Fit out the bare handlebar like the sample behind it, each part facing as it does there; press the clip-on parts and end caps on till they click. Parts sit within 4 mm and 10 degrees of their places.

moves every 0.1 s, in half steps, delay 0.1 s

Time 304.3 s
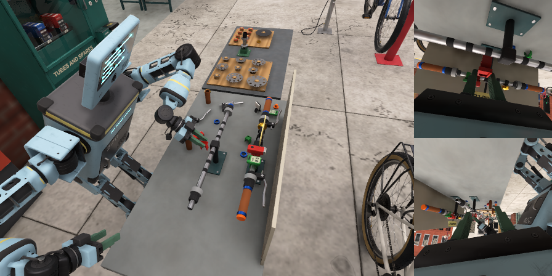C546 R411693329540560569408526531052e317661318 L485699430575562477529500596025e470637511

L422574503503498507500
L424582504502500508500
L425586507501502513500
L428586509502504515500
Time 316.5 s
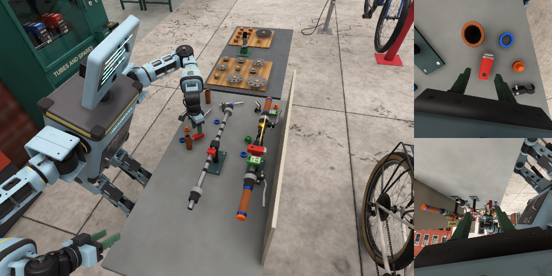C546 R411693329540560569408526531052e317661318 L473733486500600499449501586054e461662561

L501514503
L500504500
hold
hold
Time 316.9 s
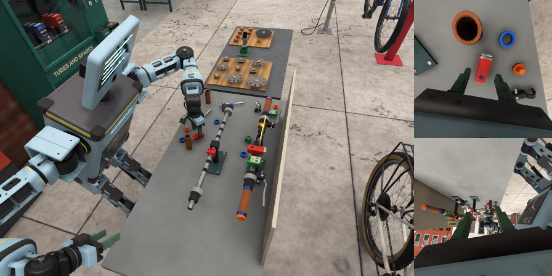C546 R411693329540560569408526531052e317661318 L472737487500600500447500585054e461663561

L500516500500502500500e502500497
L501534503500504500500e504504493
L501542503e504512498
L500538500
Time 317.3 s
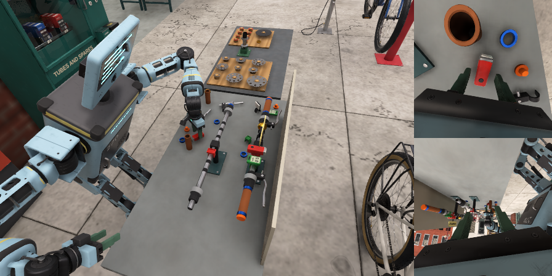C546 R411693329540560569408526531052e317661318 L472742487500600500449500586054e461664560

L500528500
L501518498
L500510500
hold
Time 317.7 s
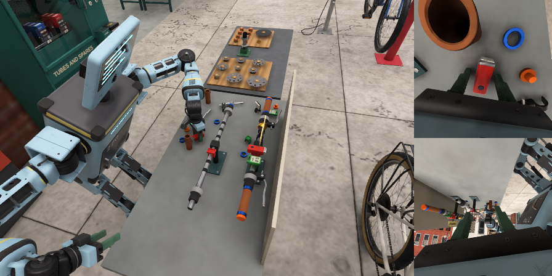C546 R411693329540560569408526531052e317662318 L472747487500600500449500586054e462667559

hold
L500500500500500500460
L500500500500500500460
L500500500500500500460
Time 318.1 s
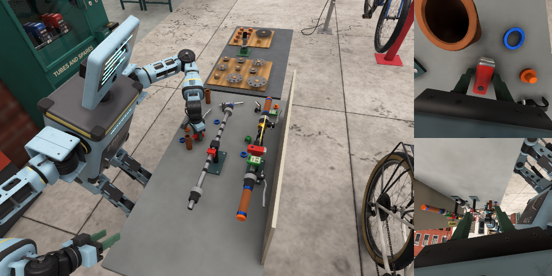C546 R411693329540560569408526531052e317662318 L472747487500600500449500586040e462667559

L500500500500500500467
hold
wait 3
L500484500
L501466498500496500500
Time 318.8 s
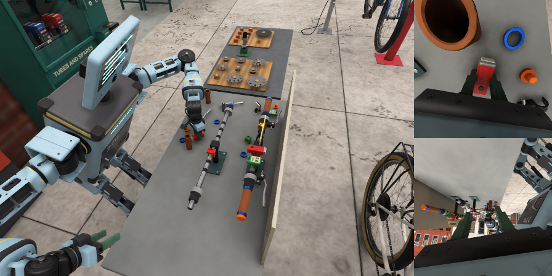C546 R411693329540560569408526531052e317662318 L472747487500600500449500586029e462667559

L507442497500476500500
L513426494500452500500
L521422485500438500500
L528428475502432501500e513464475
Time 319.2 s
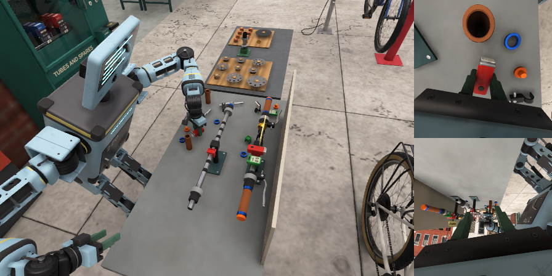C546 R411693329540560569408526531052e317662318 L474736486500600500434500575029e461663560

L527434460503430499500e520460461
L523438448503430499500e525462449
L517442435503430499500e528462437
L513442426501430498500
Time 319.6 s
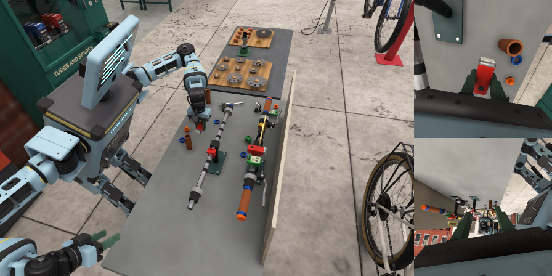C546 R411693329540560569408526531052e317661318 L479721479500600502405499533029e465655553

L509442418499430497500
L508446413498430499500
L509452411498430499500
L509458411498430499500e510464412
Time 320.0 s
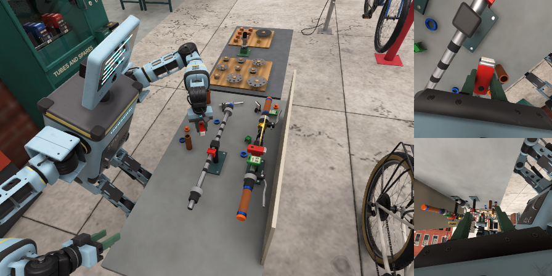C546 R411693329540560569408526531052e317661318 L482709461500600502402500481029e470647536

L511464415498430499500
L512470420497428498500
L516482430497428498500
L518492438498432499500
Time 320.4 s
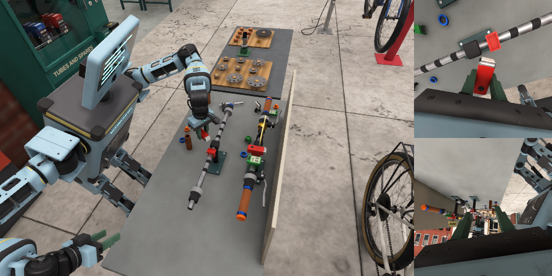C546 R411693328540560569408526531052e317661318 L484701443500600501425501434029e472641518

L517504454498440499500
L512512470498452499500
L507514485498466499500
L503514495500480500500
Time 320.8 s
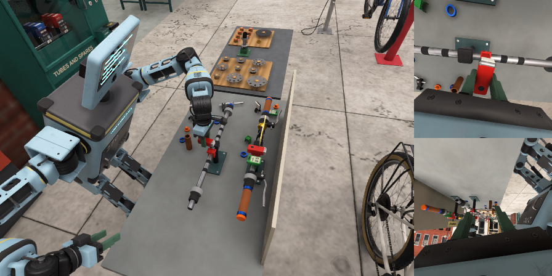C546 R411693328540560569408526531052e317661318 L487701432501600500461500408029e472640508

L500508500500490500500
L500504500
hold
hold
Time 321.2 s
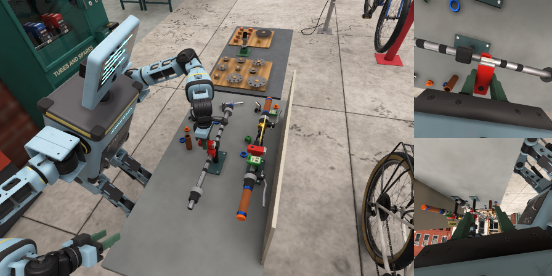C546 R411693329540560569408526531052e317661318 L488703432501600500471500404029e472641507

L508506498500502500500
L518514495
L523520493500502500500
L523518493
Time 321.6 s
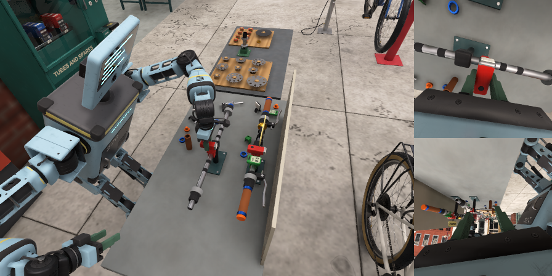C546 R411693329540560569408526531052e317661318 L490706431501600500470500405029e472642506

L514516497
L503512499
L500510500
L500508500
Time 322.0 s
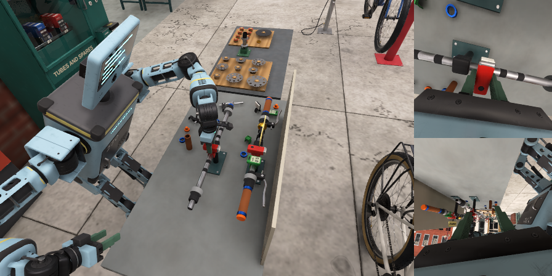C546 R411693329540560569408526531052e317661318 L493709430501600500469500405029e473645505

L500506500e498494499
hold
hold
hold
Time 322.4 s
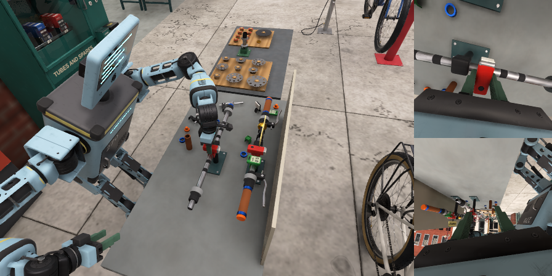C546 R411693329540560569408526531052e317661318 L492710430501600500469500405029e473644504

L500508500
L500516500
L500524500
L500530500
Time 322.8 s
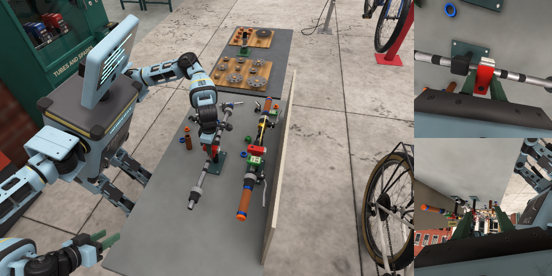C546 R411692329540560569408526531052e317661318 L492710430501600500469500405029e473644504

L502530501
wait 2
L500516500
L500502500500500500515
L500500500
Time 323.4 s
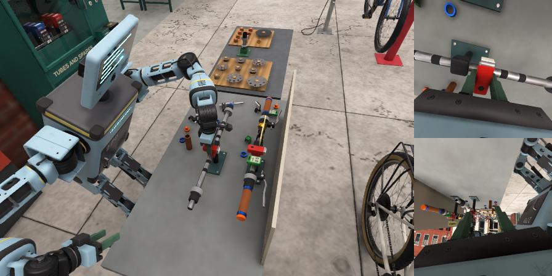C546 R411693329540560569408526531052e317661318 L492710430501600500469500405029e473645504

hold
L498496499
hold
hold
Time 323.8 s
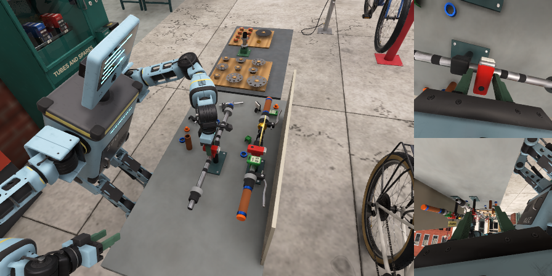C546 R411693329540560569408526531052e317661318 L492710430501600500469500405044e473645505

hold
L507486497
L512468496
L521452497
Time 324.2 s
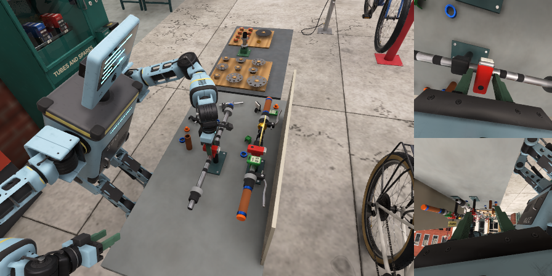C546 R411693329540560569408526531052e317661318 L493708430501600499469500405044e473644504

L532446501500498500500
L546452517502486497500
L558466539503474495500
L566494560504464493500
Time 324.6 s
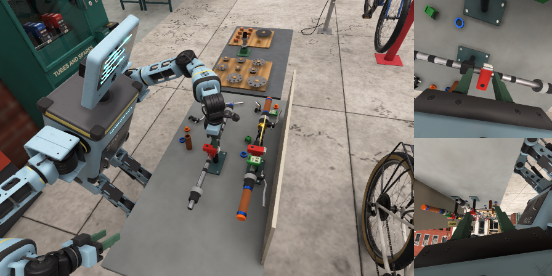C546 R411693328540560569408526531052e317661318 L501698432503600501476501403044e471641503

L568520576504460490506
L561546580502460489500
L552562580502462489500
L543574574504462490500e504520543
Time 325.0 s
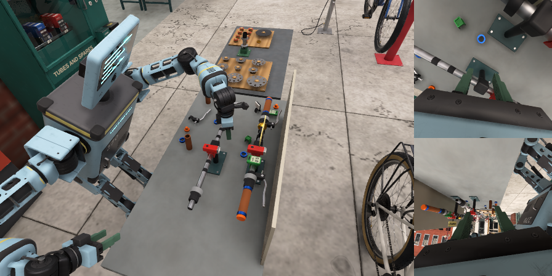C546 R411693329540560569408526531052e317661318 L515703448509600504505504400044e472642511

L541578570504460490500
L543578567502458489500
L548576566502456489500
L560572563504454490500
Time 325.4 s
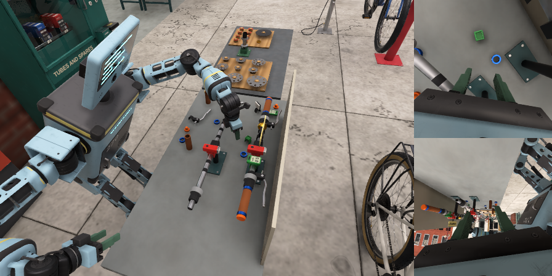C546 R411693329540560569408526531052e317661318 L524720463514599509535504406050e474648519

L568564557504452490500
L564550545502456489500
L552538530502464489500
L532524517501476491500
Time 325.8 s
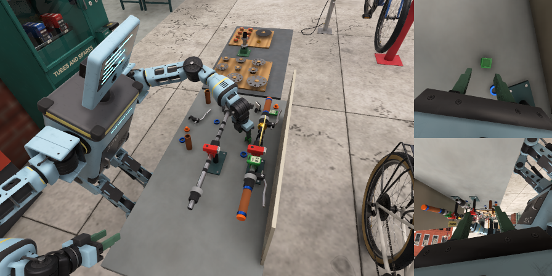C546 R411693329540560569408526531052e317661318 L538733474517597516564502423050e475657518

L515514507500486496500
hold
hold
hold
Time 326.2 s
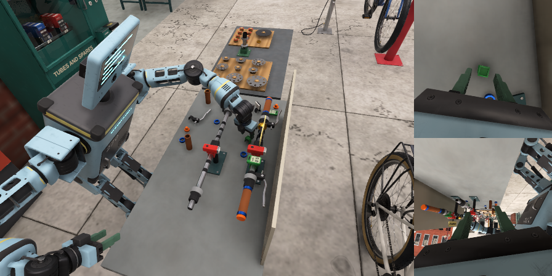C546 R411693329540560569408526531052e317661318 L541735476518597518571501430050e476660515

hold
L504518500
L508534503
L507534504
L505520503499500497500
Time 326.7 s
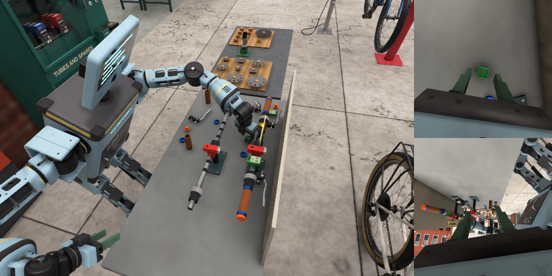C546 R411693329540560569408526531052e317661318 L541739476518597518571501430050e476662514

hold
hold
L500500500
L500502500500500500460
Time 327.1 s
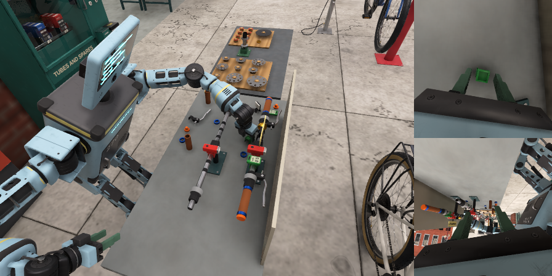C546 R411693329540560569408526531052e317661318 L542741476519597518571499429050e476664514

L500502500500500500460
L500500500500500500460
L500498500500500500465
hold
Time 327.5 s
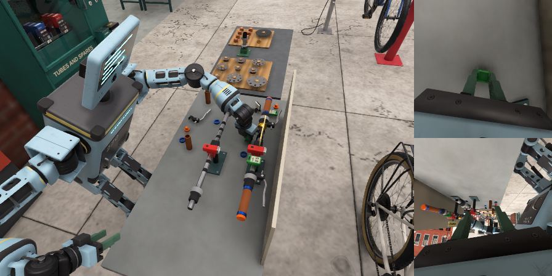C546 R411693329540560569408526531052e317661318 L542742476519597518571499429026e476664514

hold
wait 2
L497484498
L493466493499504502500
L479448485500526507500
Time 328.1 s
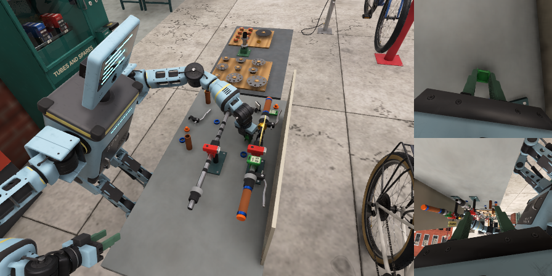C546 R411693329540560569408526531052e317661318 L542739476519597518571499429025e476663514

L465438476501552513500
L453430466501568513500e492450528
L444430458500572512500e489450526
L438430452498574511500
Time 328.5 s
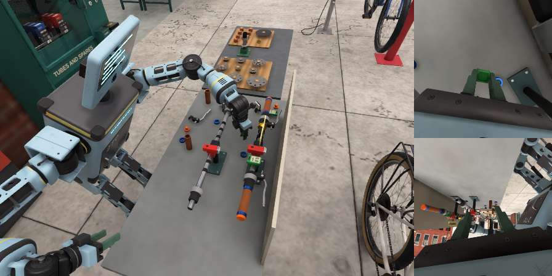C546 R411693329540560569408526531052e317661318 L534726470517598511538504408025e475654519

L440428446499576509500
L445422437499576506500
L448424432499574506500
L451424427497574505500
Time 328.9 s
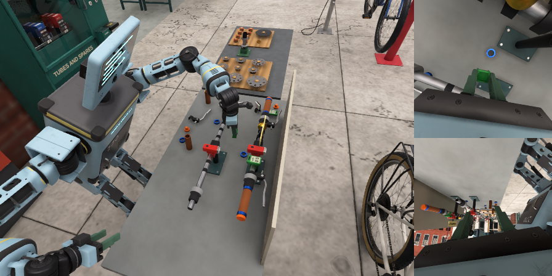C546 R411693329540560569408526531052e317662318 L521710458515599502482504402025e473646522

L452426425497576505500
L453430424498576503500e495476464
L453434424495576504500e496478457
L451444424493576503500e497484456
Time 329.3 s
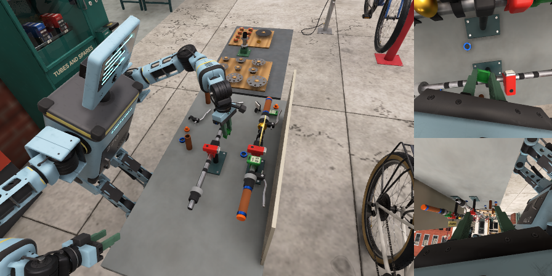C546 R411692329540560569408526531052e317662318 L511694441510599492432501426025e472641516

L449458428493576503500
L446472431492574502500
L442490438492574502500
L444520446488574500500
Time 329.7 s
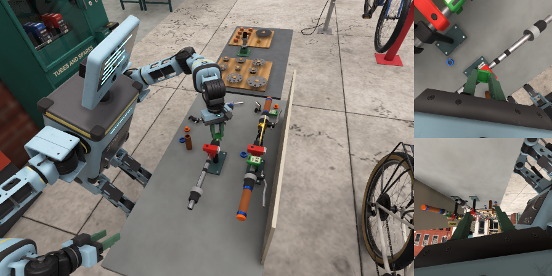C546 R411693329540560569408526531052e317661318 L499686426501599484404497474025e471639507

L450544455487570499500
L464562470488556497500
L477566483490542496500
L490556494493526496500
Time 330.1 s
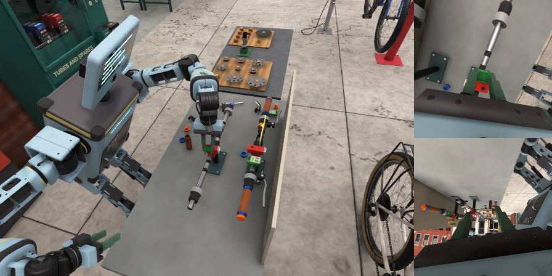C546 R411693329540560569408526531052e317661318 L490696418493597477402498521025e473646505

L497538498497514498500
L500520500498506499500
hold
hold
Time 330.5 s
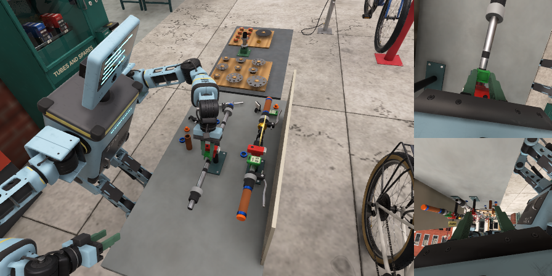C546 R411693329540560569408526531052e317661318 L489703417492597475405500531025e475652506

hold
L500516500
L499532502503502499500
L499538502e501508498
L500530500
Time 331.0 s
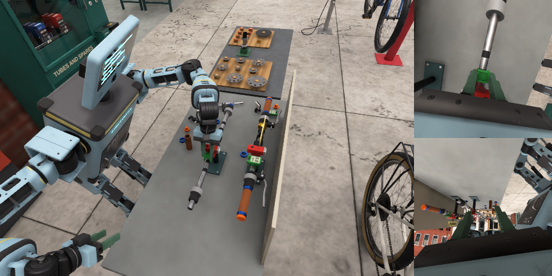C546 R411693329540560569408526531052e317661318 L488706417492597476405500531025e475654506

L500524500
L500522500
L500520500
L500522500
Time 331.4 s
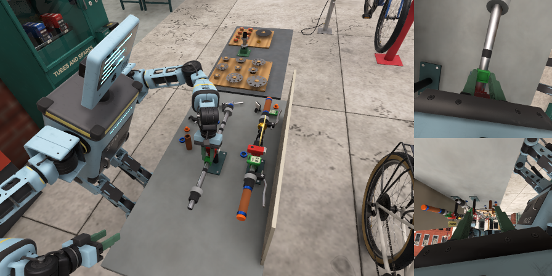C546 R411693329540560569408526531052e317661318 L488712417492597477405500531025e475655505

L500530500500500500500
L500536500
L500536500
hold
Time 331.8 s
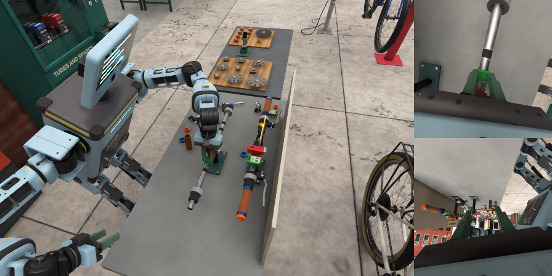C546 R411692329540560569408526531052e317661318 L488713417492597475405501531025e475656506

hold
L500518500
L500504500500500500515
L500500500
L500498500
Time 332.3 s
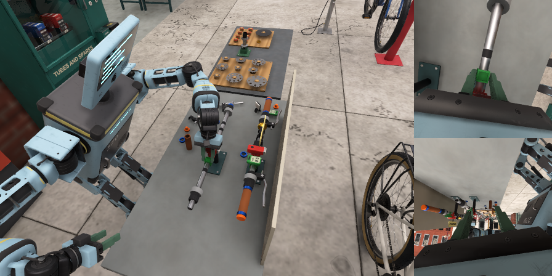C546 R411693328540560569408526531052e317661318 L489713417492597476405500531036e475656506

hold
hold
hold
L499482497
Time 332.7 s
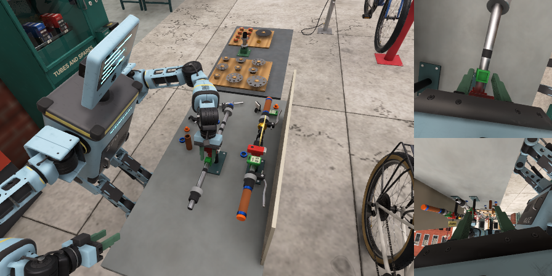C546 R411693329540560569408526531052e317661318 L488712417492597476405500531040e475656506

L498464496
L496442502503492502500
L495432516506478506500
L500438542509458508500
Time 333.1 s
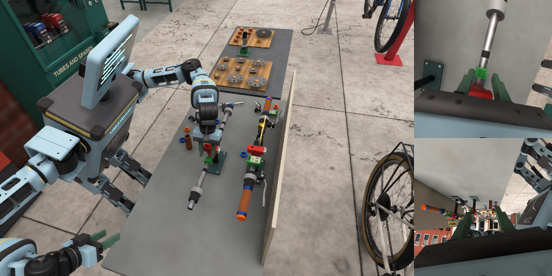C546 R411693329540560569408526531052e317661318 L488703418492597477404499527040e475653506

L503456570512442510500
L506478596514432511500e490466572
L508494609514426511500e486472586
L508508616515424510500e484484589
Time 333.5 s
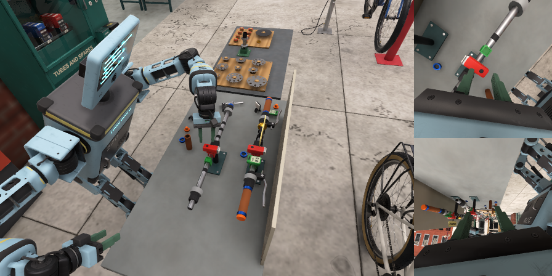C546 R411693329540560569408526531052e317661318 L489695434495598483402492482040e473644516

L507514617514426508506e480492592
L509520617515428507500e477498589
L509524617513426506500e473500585
L508528616512426503500
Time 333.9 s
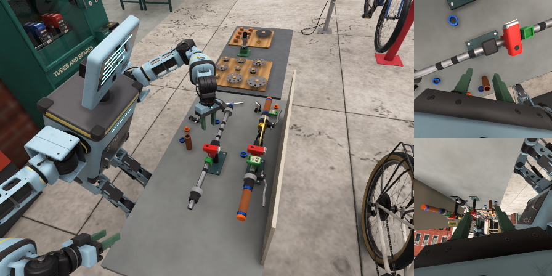C546 R411692329540560569408526531052e317661318 L491699459497599490427491433046e469642536

L508530616513426501500
L510532615513426501500
L513532614512428500500
L514534613512428500500e461516565
